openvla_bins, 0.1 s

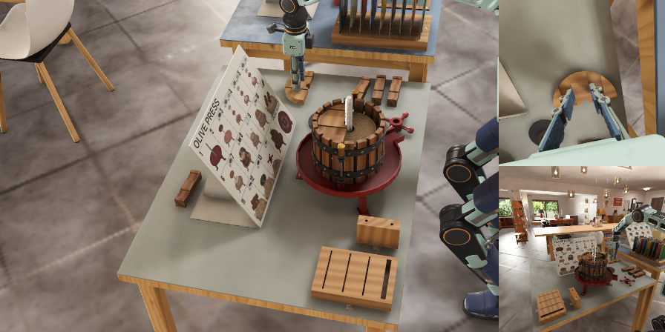R 152 -268 2040, 9 72 69, 28 -69 67, 36. Base. Camera 1274, -9 -72 -69

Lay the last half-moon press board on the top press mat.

134 123 114 128 117 119 0 128 128 128
